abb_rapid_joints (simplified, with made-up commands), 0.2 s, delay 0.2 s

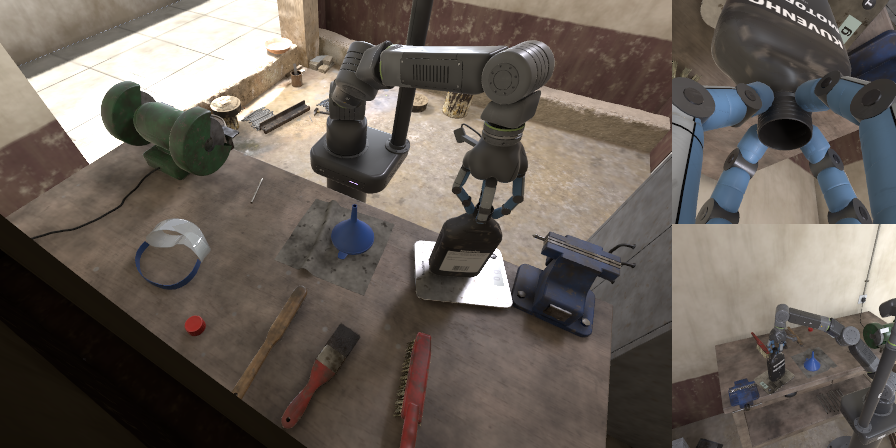R joints -27 46 68 45 133 -97 152, 386 493 239, 10 16 -98, -15 98 15, 27, tips 0 -20 146, 21 0 146, 0 23 147, -23 -1 146. Camera 901 462 721, -55 -31 -77, -50 87 0
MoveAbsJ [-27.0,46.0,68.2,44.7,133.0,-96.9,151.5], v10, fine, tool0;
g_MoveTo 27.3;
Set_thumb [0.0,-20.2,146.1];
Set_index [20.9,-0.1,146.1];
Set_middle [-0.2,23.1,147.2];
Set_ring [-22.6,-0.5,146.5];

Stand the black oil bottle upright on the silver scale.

MoveAbsJ [-26.7,45.9,68.3,45.1,133.2,-96.8,151.6], v10, fine, tool0;
g_MoveTo 12.6;
Set_thumb [0.0,-3.6,137.4];
Set_index [-2.8,1.3,133.2];
Set_middle [-1.5,-4.0,133.1];
Set_ring [1.6,2.4,134.3];
